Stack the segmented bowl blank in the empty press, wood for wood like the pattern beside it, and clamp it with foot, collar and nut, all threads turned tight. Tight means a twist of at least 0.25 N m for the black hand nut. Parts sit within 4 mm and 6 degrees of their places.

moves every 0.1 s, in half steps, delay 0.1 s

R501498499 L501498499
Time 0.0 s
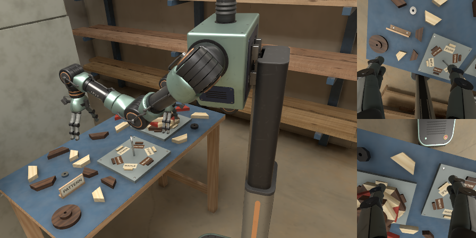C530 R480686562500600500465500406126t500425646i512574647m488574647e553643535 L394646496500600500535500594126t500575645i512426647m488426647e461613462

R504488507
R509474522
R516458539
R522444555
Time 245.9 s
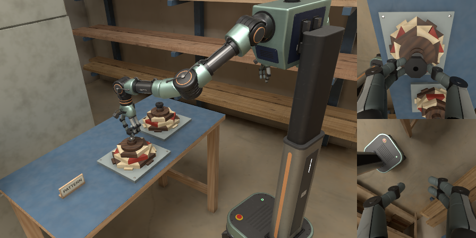C530 R630673666500600500488500599047t500467646i512532647m488532647e686638614 L431676532500600500423500563040t500529645i512471647m488472646e503605500

hold
L504496499500500500500
L504496499
hold
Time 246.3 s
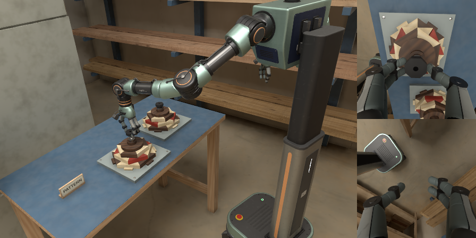C530 R630673666500600500488500599047t500467646i512532647m488532647e686638614 L431676531500600500422500563040t500529645i512471647m488472646e503605500

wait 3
L504496502
L505496503
hold
hold
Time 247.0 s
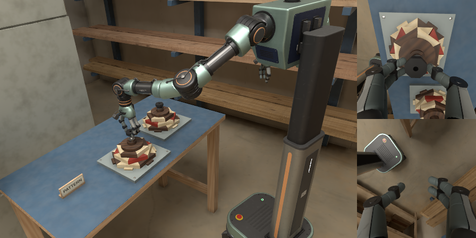C530 R630673666500600500488500599047t500467646i512532647m488532647e686638614 L431676532500600500422500563040t500529645i512471647m488472646e504605500

L504496499
hold
hold
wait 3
L501502501499500501500
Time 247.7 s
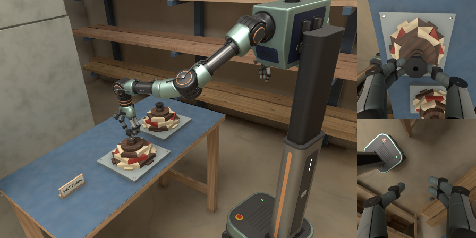C530 R630673666500600500488500599047t500467646i512532647m488532647e686638614 L431676532500600500422500563040t500529645i512471647m488472646e504605500

L498506504
L498506504499500501500
L500502500
L503502497
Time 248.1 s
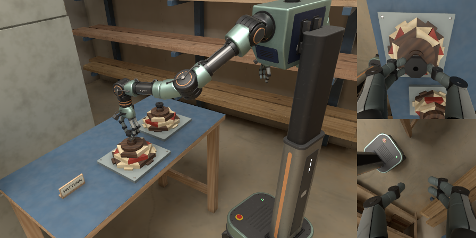C530 R630673666500600500488500599047t500467646i512532647m488532647e686638614 L431678532499600499422500563040t500529645i512471647m488472646e504606502

L504502499
L504502499
L503502500
hold
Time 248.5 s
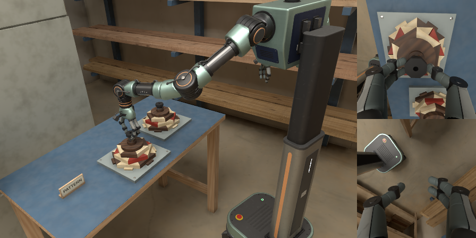C530 R630673666500600500488500599047t500467646i512532647m488532647e686638614 L431679532499600499422500563040t500529645i512471647m488472646e504607502

hold
hold
L504500499
L503504497
L503504497
